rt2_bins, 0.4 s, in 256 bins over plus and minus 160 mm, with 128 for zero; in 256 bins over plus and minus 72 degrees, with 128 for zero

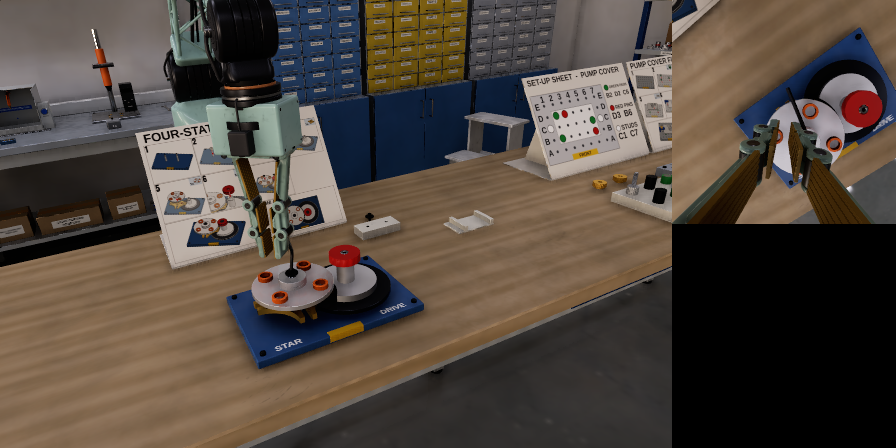R 766 -20 129, 2 0 -100, 67 74 2, 16. Camera 1469 -189 494, -84 34 -43, 41 91 -6

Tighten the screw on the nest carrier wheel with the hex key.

0 162 169 128 128 128 128 232
